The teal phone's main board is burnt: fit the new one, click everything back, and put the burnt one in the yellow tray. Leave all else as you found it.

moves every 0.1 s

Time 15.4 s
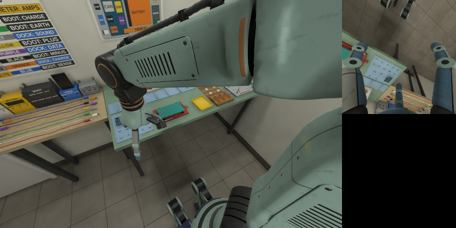C548 R475593311500600500413500451142t500418647i571541647m429541647e545506265 E471548

hold
B504499499
B514496497
B528492495
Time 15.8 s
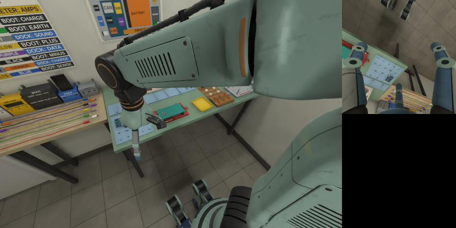C548 R475593312500600501413500451142t500418647i571541647m429541647e545506265 E471548

B541488493
B550485491
B555483490
B556483490
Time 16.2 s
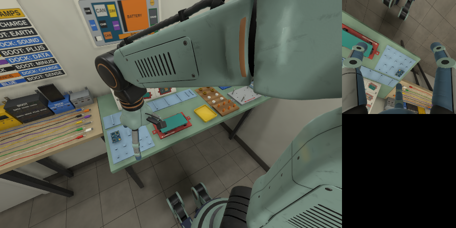C548 R475593311500600500413500451142t500418647i571541647m429541647e545506262 E471548

B555484490
B548486491
B539488493
B528492495
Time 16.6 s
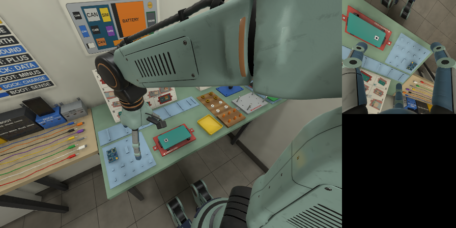C548 R475593311500600500413500451142t500418647i571541647m429541647e545506263 E471548

B514496498
hold
hold
hold
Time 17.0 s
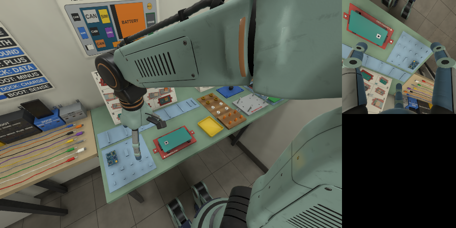C548 R475593312500600500413500451142t500418647i571541647m429541647e544506266 E471548

hold
hold
hold
hold
E510498
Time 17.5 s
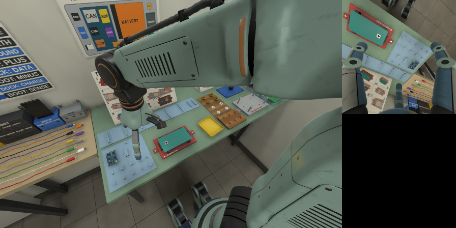C548 R475593311500600500413500451142t500418647i571541647m429541647e544506265 E471548

E531495
E553491
E559490
E545492
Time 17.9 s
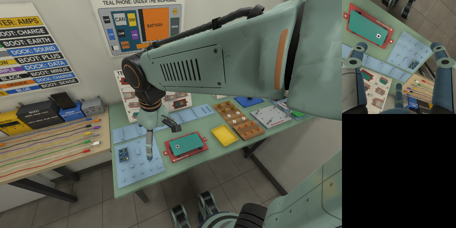C547 R490594314500600500406500466142t500418647i571541647m429541647e550506257 E481547

hold
hold
hold
hold
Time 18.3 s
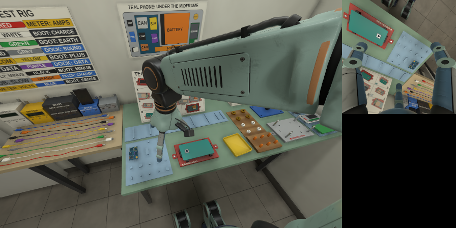C546 R497594315500600500403500475142t500418647i571541647m429541647e552507252 E486546

hold
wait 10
R505503503500504500500t500504500i496498500m504498500
R509505506500509500500t500512500i490494500m510494500
R511507507500518500500i490494500m510494500
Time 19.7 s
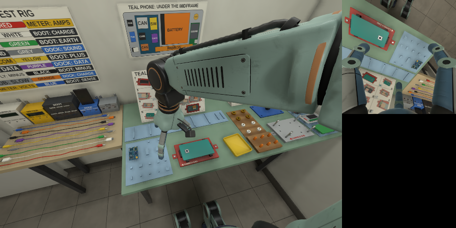C546 R499595317500600500401500484132t500426647i564537647m436537647e552507252 E486546

R512507507500526500500t500510499i491495499m509495499
R511506506500530500500t500507500i491495500m509495500
R509505505500531500500t500506500i490495500m510495500
R508505505500531499500t500505500i490494500m510494500
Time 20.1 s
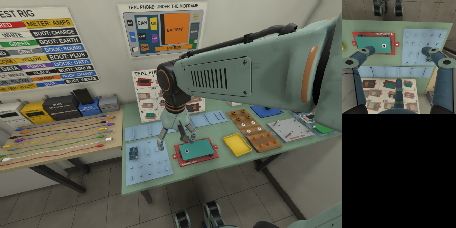C546 R504598319500600500405500530109t500435647i553531647m447531647e551507252 E486546

R508505505500531499500t500506500i496498500m504498500
R508505505501531500500t500507500i496498500m504498500
R508505505501531500500t500508500i498499500m502499500
R507504504500530500500t500507501i485491499m515491499
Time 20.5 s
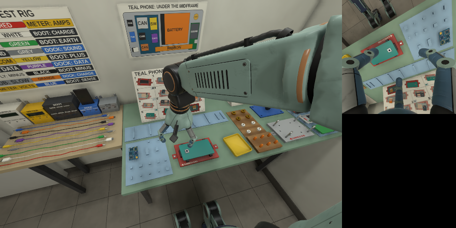C546 R507600321500600501429499570096t500444647i548528647m452528647e551507253 E486546

R507505505500530500500t500501500i499499500m501499500
R508506505500531500500t500501500i496498500m504498500
R508506504500531500500i506503500m494503500
R507505504500531500500
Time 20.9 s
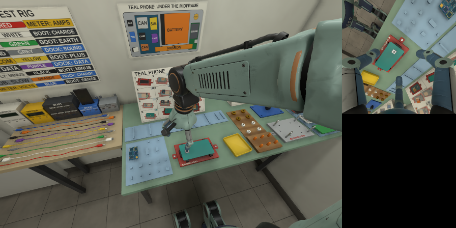C546 R510602323500600500463500593088t500445647i544525647m456525647e550507253 E486546

R507505504500531500500
R507506505500531500500
R508506505500531499500
R507506504500530499500
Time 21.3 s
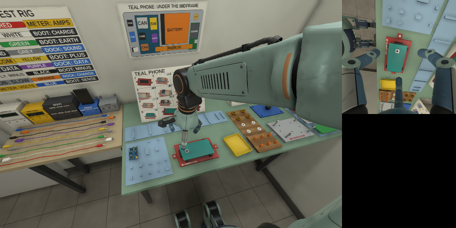C546 R514605325500600500516500599093t500445647i547527647m453527647e549507255 E486546

R507506504500531500500
R507506504500531500500
R507507504500531500500
R506507504501531500500
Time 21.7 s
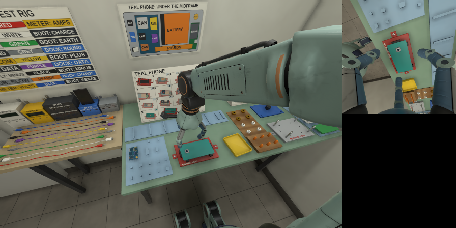C546 R517608327500600500559500581093t500445647i547527647m453527647e549507256 E486546

R506507504501531500500
R506508503500530500500
R507509504500530500500
R508512505500530500500
